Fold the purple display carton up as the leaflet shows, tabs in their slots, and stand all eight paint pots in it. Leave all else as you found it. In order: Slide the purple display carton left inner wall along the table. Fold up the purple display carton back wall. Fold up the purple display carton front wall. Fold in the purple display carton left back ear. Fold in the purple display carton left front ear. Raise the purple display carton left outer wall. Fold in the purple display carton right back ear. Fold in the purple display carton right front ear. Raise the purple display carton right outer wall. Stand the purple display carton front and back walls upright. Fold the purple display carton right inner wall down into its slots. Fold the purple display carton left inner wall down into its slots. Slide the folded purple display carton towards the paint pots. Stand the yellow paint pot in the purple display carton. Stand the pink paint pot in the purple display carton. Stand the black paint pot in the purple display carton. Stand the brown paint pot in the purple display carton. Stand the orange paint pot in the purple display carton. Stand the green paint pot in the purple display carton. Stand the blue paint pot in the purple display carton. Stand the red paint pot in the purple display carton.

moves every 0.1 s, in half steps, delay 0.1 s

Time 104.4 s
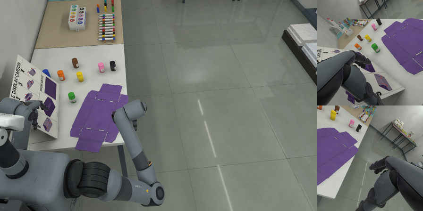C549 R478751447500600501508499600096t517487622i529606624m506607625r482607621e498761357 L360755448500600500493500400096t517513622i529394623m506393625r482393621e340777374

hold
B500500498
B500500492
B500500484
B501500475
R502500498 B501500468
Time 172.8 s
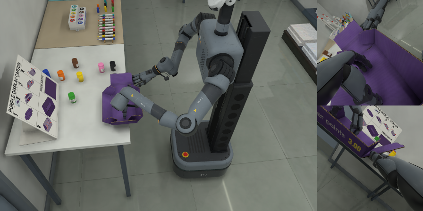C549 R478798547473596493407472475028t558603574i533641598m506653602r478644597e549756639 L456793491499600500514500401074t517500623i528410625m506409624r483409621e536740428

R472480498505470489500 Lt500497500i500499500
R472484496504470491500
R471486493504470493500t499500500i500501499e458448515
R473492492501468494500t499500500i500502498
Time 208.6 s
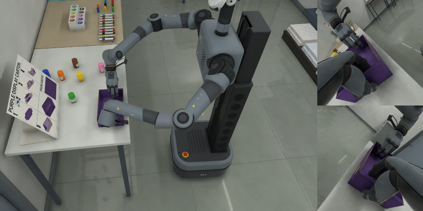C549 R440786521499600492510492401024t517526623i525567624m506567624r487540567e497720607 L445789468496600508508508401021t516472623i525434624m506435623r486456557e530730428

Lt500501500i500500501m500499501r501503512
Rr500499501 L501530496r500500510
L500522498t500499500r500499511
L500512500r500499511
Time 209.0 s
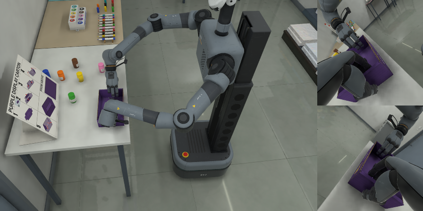C549 R440785521499600492510492401024t517526623i525567624m506567624r487540567e497720607 L445788467495600508508508401024t517474623i525433625m506434624r487461562e531730427

L499512504r500500510
Lr500498509
R498520508r500501503 L499516506r500498508
hold
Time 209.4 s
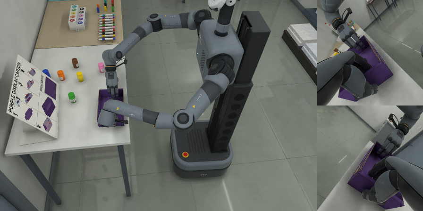C549 R440786521499600492510492401024t517526623i525567624m506567624r487539566e497720607 L445788467497600508509508401024t517473623i525433625m506433624r487461567e531730427

R498518508t500502500i500498500m500498500r500501502 Lt500499500i500503500m500502500r500498503
R499510506t500505500i500496500m500496500r500500501 L499510504t500496500i500505500m500504500r500499499
R499500506r500500501 L499502504r500499499
R499500506t500504500i500496500m500496500 L499500504i500505500m500504500r500500499
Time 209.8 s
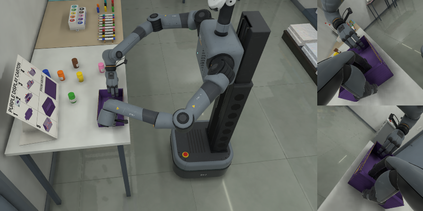C549 R440786521499600492510493401020t517528623i525565624m506565624r487540566e497720607 L445787467498600508509508401021t517472623i525435625m506435624r487460568e530730427

Rt500504500i500496500m500496500 L502498502t500497500i500505500m500504500
R502502498t500504500i500496500m500496500 L504500499i500505500m500504500
Rt500504500i500495500m500496500 L503500497t500502500i500505500m500504500
Rt500499500i500495500m500496500 Li499505500m500504500
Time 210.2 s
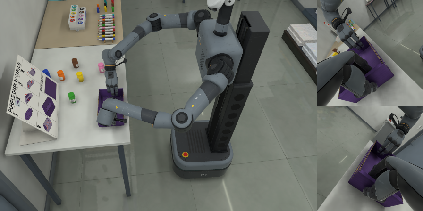C549 R440785522501600493509493401011t517533624i525560625m506560624r487540567e497720608 L445787468499600507508507401012t517469623i525441625m506440624r487460567e530729427

R500502502i500495500m500496500 L499500504i499505500m500504500
R497502522t500502500i500499500m500500499 L497500524i500502499m500504500
R495502548t501509498i500498499m500499499r500500499e508494527 L496500546i500500499m500505500e490498508
R494502560t501514496i500496498m500497498r500500497 L495500558t500499500i500502499m500499500
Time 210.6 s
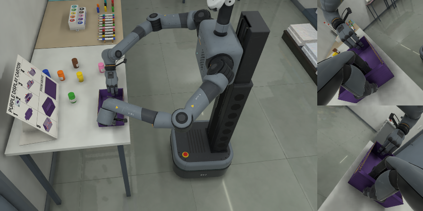C549 R440785523501600493510493401008t517532624i524556625m506557625r487540567e498720608 L445787469500600508508508401010t517472623i524446625m506445624r487460567e530730428

R494502560t501514495i499494497m500494497 L495500558t500494499i500505499m500501499r500500499
R496502536t501512496i499493497r500500497 L496500536t501489498i499507499m500503498r500500497
Ri499492497m500493497r500500497 L499500512t501487497i499507498m500505498
R500500498m500494498r500500497 Li499507497m500504498r500500497
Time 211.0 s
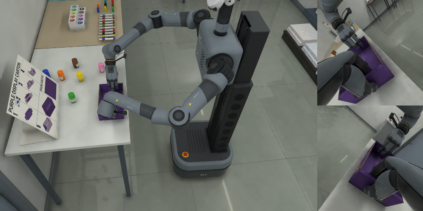C549 R438786535501600493509493401005t517536623i524557624m506558624r487540564e500719615 L444787480500600507508507401007t517470623i524447625m506446624r487460566e527730430

Rr500500497 Lt501487497i499509497m500505498r500500497
Lr500500497
Rr500501497 Lr500500497
L502500500m500504498r500500497
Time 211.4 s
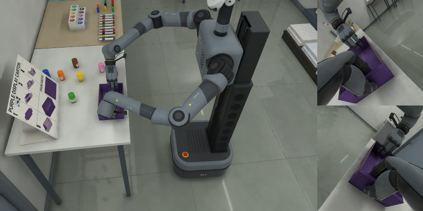C549 R439785534501600493510493401005t517536623i524557624m506557624r487540560e500719615 L444787480500600507508507401005t516469623i524448625m506447624r487460562e527730430

L504500501
Rr500501498 Lt502487496r500499498
R500500502
hold
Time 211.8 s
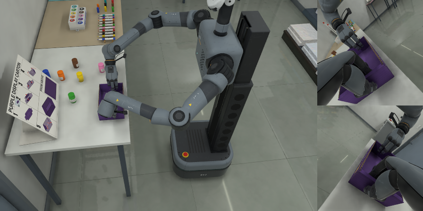C549 R438785534501600493510493401005t517536623i524557624m506557624r487541558e500719615 L444787480500600507509507401005t516469624i524448625m506448624r487460559e528730430

Lr500499499
L500498502 B501500501
B510500501
Lr500499499 B525500500
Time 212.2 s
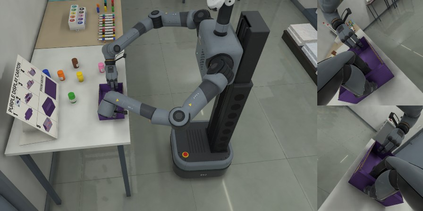C549 R438785534501600493510493401005t517536623i524557624m506557624r487542556e500719615 L444787480500600507509507401005t517469623i524448625m506448624r487458558e527730430

B539500499
B546500499
R494506501 B546500500
B537500500
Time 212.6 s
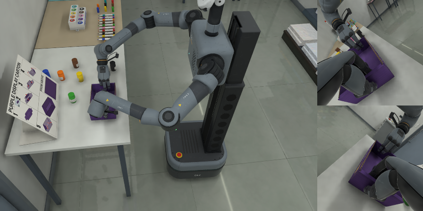C549 R424785533501600493510493401005t517536623i524557624m506557624r487542556e485719614 L430787479499600507509507401005t517469623i524448625m506448624r486457557e513730429

B523500500
hold
hold
hold
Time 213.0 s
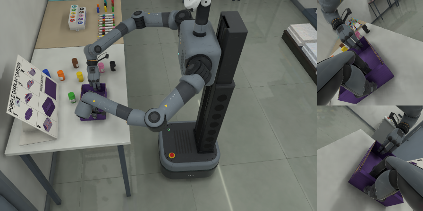C549 R413785533501600493510493401005t517536623i524557624m506557624r487542556e474719613 L419787478500600507508507401005t517469623i524448625m506448624r486457557e502730428

hold
L498502500
hold
hold
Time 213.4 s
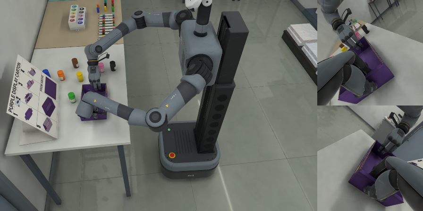C549 R413786532501600493510493401005t517536623i524557624m506557624r487542556e475719613 L419787478500600507509507401005t517469623i524448625m506448624r486457557e502730428

Rt502510497i500494498r500501500 Lt501489497i499508497m500503499
R500498500t501504499i500498499m500498499 Lt500495499i500503499m500501500
Rt500499500i500501500m500501500r500499500 Lt500501500i500499500m500499500
Rt500499500i500501500r500499500 Lt500501500i500499500
Rt500498500i500502500m500502500 Lt500502500i500498500m500498500
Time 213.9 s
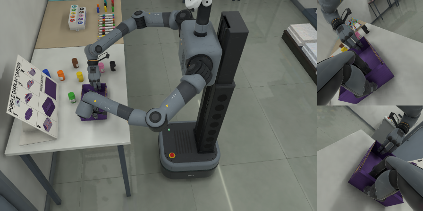C549 R413785533501600493510493401007t517534623i524558624m506558624r487542556e475719613 L419787478500600507509507401007t517470624i524447625m506447624r486457557e502730428

Rt500498500i500502500m500502500 Lt500502500i500498500m500498500
Rt500496500i500505500m500505500r500500501 Lt500504500i500495500m500495500
Rt500490500i501510500m500510500r500499505 Lt500509500i502482501m500487500r500501505
Rt500489500i501513500m500512500r500500506 Lt500512500i502483500m500483500
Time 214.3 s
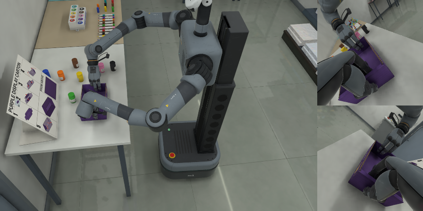C549 R413785533501600493510493401012t517532623i525560624m506561624r487542557e475719613 L419787478499600507508507401012t516473624i524444625m506444624r486457557e502730428

Rt500491500r500500506 Lt500508500i501487499r500501505
Rm500505500r500499505 Lt500502500r500501505
Rr500499504 Lt500498500r500501505
Lt500497500
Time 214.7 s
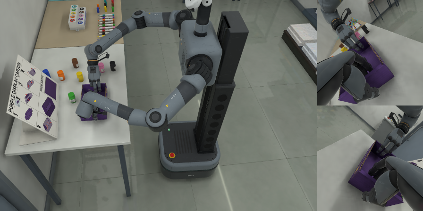C549 R413785533501600493510493401035t517521623i526573625m506572624r487541564e475719613 L419787478499600507508507401038t516483624i526428625m506428624r487459563e502730428

hold
R500498500r500500501 L500496500
R500466500 L500464500
R500428500 L502424500
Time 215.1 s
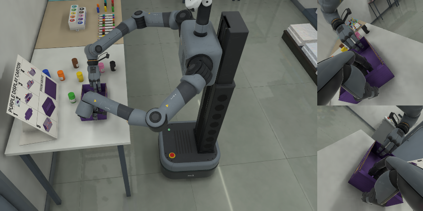C549 R413783533501600493510493401036t517520623i526573625m506573624r487540567e475718613 L419784478500600507509507401036t517480624i526427625m506427624r487460566e502729427

R499422506502510500500 L502424492498488500500
R499446514504522501500 L502452484496474499500
R494466519506530499500e511464531 L501470480495468497500
R492474519506532499500e510466527 L499476477495466497500
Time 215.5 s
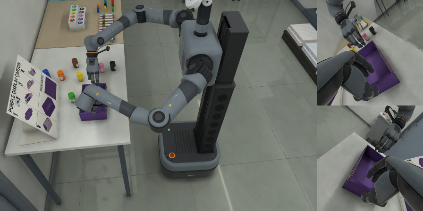C549 R413771535500600495499495400036t517520623i526573625m506573624r487540567e475713618 L419773476499600505521505402036t517480624i526427625m506427624r487460566e505725424

R491474521506534499500e511468525 L497476477494464499500
R494474519506532499500e510470521 L499476479494466499500
R495482513504522501500 L501482486496478499500
hold
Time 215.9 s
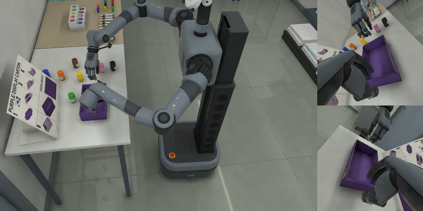C549 R411765539500600500475500403036t517520623i526573625m506573624r487540567e478705623 L419767472500600500544500410036t517480624i526427625m506427624r487460566e510721418

L498500500
R498500500 L498502500500500500500
L500500500
R502498500
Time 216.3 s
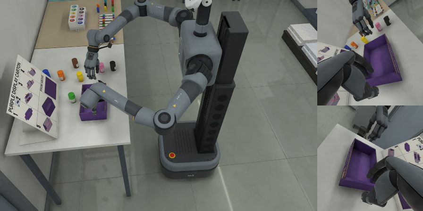C549 R411765539500600500474500403036t517520623i526573625m506573624r487540567e478705624 L419767471500600500546500411036t517480624i526427625m506427624r487460566e510720418

hold
hold
hold
L500500498
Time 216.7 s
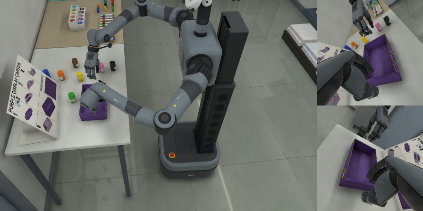C549 R411765539500600500474500403036t517520623i526573625m506573624r487540567e478705624 L419767471500600500546500411036t517480624i526427625m506427624r487460566e511720418

R502498500
hold
hold
R469502520500514500500t500495500i500505500m500505500 L528474484500494500500t500504500i500496500m500495500
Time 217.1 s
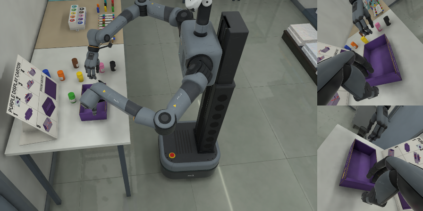C549 R411765539500600500474500403036t517520623i526573625m506573624r487540567e478704624 L419767471500600500546500411036t517480624i526427625m506427624r487460566e511720418

R438504537500528500500t500492500i501508500m500508500 L557454466500486500500t500508500i501492500m500492500e566458454
R429502543500534500500 L579458452500480500500e588440446
R429500543500534500500 L590476447500478500500e606436450
R429502543500534500500i500501500 L591490445500476498500e607430463
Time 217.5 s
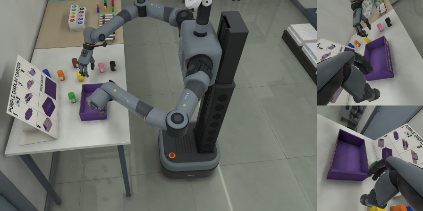C549 R399765546500600500456500410051t516513623i527581625m506581624r487540567e477705623 L431760463499600500555500417050t516487624i527420625m506420624r487460566e522712410

R428506545502534502500 L591498445500476498500e610408478
R429514543502532502500 L590500447500476498500e605382498
R438520539500528500500 L590502449500478498500
R461516526500516502500 L590500447500478498500
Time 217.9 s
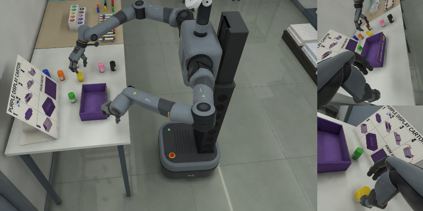C549 R383767555500600500436500423052t516512623i527581625m506581624r487540567e475706618 L451759452499600500569501428052t516488624i527419625m506419624r487460566e546693405

R488508509502506502500 L583500449500478498500
L553500467500484500500
hold
R498500498 L501502496
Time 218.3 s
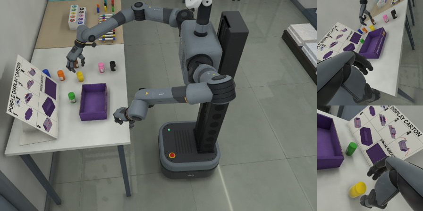C549 R380769557500600500432500427052t516512623i527581625m506581624r487540567e474707615 L465759444499600500578501438052t516488624i527419625m506419624r487460566e559667416

hold
hold
hold
hold
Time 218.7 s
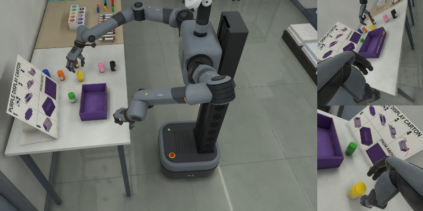C549 R380769557500600500432500427052t516512623i527581625m506581624r487540567e474707616 L465759443499600500578501438052t516488624i527419625m506419624r487460566e559667416

hold
L500500502
L502500502
hold
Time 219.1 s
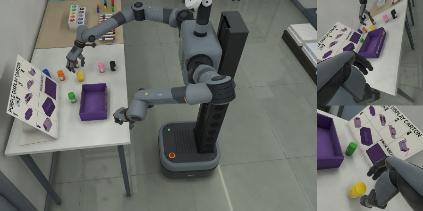C549 R380769557500600500432500427052t516512623i527581625m506581624r487540567e474707616 L465759444499600500578501438052t516488624i527419625m506419624r487460566e559667416

hold
hold
R501518496t500506500i500495500m500495500
R501536494
